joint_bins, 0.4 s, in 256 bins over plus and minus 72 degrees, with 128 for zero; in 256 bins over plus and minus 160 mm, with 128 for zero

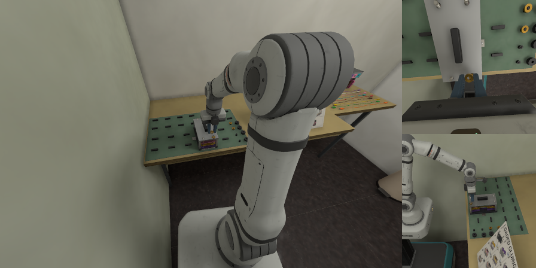R joints -5 11 115 0 54 -1, 494 35 971, 0 0 -100, 10 -99 0, 19. Torso joints 423. Camera 4 142 1456, 69 -7 -72, -10 -99 0

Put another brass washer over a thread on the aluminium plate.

118 127 132 128 125 138 30 128
